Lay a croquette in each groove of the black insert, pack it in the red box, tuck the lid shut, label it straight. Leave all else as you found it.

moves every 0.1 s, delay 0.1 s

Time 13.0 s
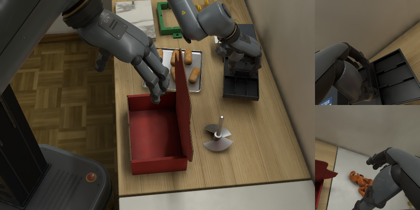C553 R484630359500600501594500465096t517487622i529606623m506607625r482607621e409619304 L560722445500600500400500493025t516484623i526431625m506455563r487458557e478643509

hold
hold
L500500499
hold
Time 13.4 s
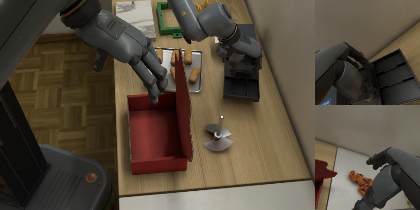C553 R483629360501600500594499465096t517487622i529606623m506607625r482607621e409618304 L560721446500600500400500493025t516484623i526431625m506455563r487458557e478642509

hold
L499501500500504500500 B500500500
L499503500500509500500
L500506500500515500500
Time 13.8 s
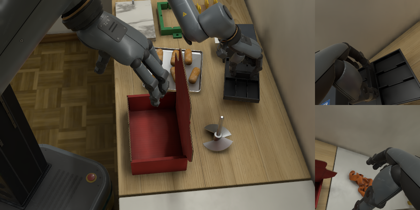C553 R483630360501600500594500465096t517487622i529606623m506607625r482607621e409618304 L560722445500600500400500496025t516484623i526431625m506455563r487458557e478642509

L500508499500519500500
L500509498500522499500t507473494r500499499
L500510499500524499500
L499510499500525500500
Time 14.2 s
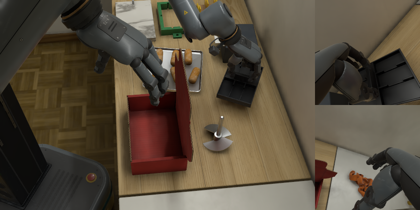C553 R483630360501600500594500465096t517487622i529606623m506607625r482607621e409618304 L560725444500600501403500523025t516484623i526431625m506455563r487458557e477643511

L499510499499525501500e503491496
L500509498499524500500e506489492
L500508498500522499500t503473494
L500507499501517500500
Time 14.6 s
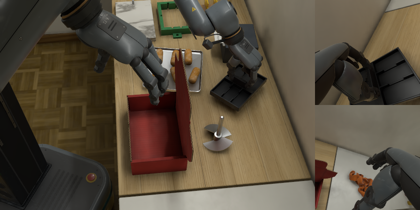C553 R483630360501600500594499465096t517487622i529606623m506607625r482607621e409618304 L559730444500600500420500560025t519485624i526431625m506455563r486457556e479639509

L500505499500512500500
L499506499500508500500
L499507500
L499508500
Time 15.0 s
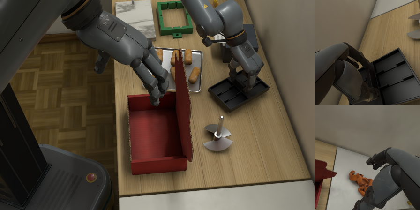C553 R483630360501600500594499465096t517487622i529606623m506607625r482607621e409618304 L560733444500600500431500572025t517484623i526431625m506455563r486457556e480639506

L500508500t503479496i498520493
L500505500t501493499i499507498
Lt500501500i500499500
Lt500501500i500499500
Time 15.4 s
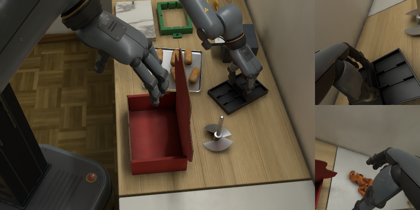C553 R483630360501600500594500465096t517487622i529606623m506607625r482607621e409618304 L559736444500600500431500572025t517485623i526431625m506455563r486457556e481641505

Lt500502500i500498500
Lt500502500i500498500
Lt501505500i501493500m500500502r500501502
Lt501503500i501493500m500501505r500501505
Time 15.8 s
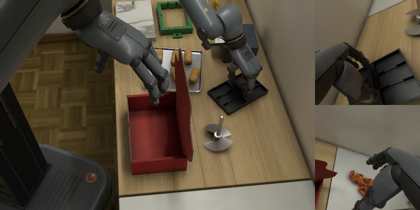C553 R483630360501600500594499465096t517487622i529606623m506607625r482607621e409618304 L559736444500600500431500572029t517487623i526428625m506455563r486457556e481641505

Lt500501500m500502507
Lt499497500m500501508r500501505
Lm500500506r500501505
Lt500497500r500501505
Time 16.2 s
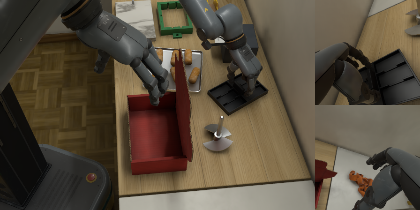C553 R483630360501600500594499465096t517487622i529606623m506607625r482607621e409618304 L559736444500600500431500572033t517489623i526421625m506457572r487459562e481641505

Lm500500502r500501504
hold
Lm500500501
L500499500
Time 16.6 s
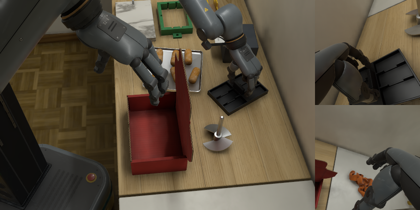C553 R483630360501600500594499465096t517487622i529606623m506607625r482607621e409618304 L559736444500600500431500572032t517487623i526421625m506456574r487460566e481641505

L499490500
L499480500
L498476501
Re500501500 L494478501t500497500i500503500e496485508
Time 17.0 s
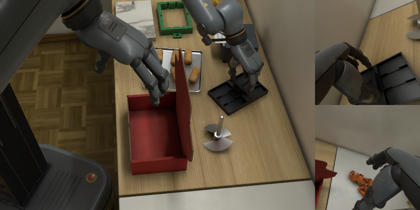C553 R483630360501600500594500465096t517487622i529606623m506607625r482607621e409618304 L559730444500600500431500572031t517487623i526421625m506456575r487460566e480638507

L490483502499497501500t500495500i500505500e494486510
L484490505497493502500
Re500499500 L470499510494486504500t500494499i499506499e480501528
L456504515492480506500t500499500i500501500e470507538
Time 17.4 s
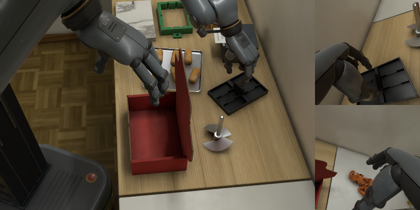C553 R483630360501600501594500465096t517487622i529606623m506607625r482607621e409618304 L551724446497600495423501564024t517482623i526426625m506456575r487460566e474633516

L448505517492480506500t500495500i499506499
L445505516492482505500t500501501i500498501
L443506516493483505500i500498500
L442508516493483505500
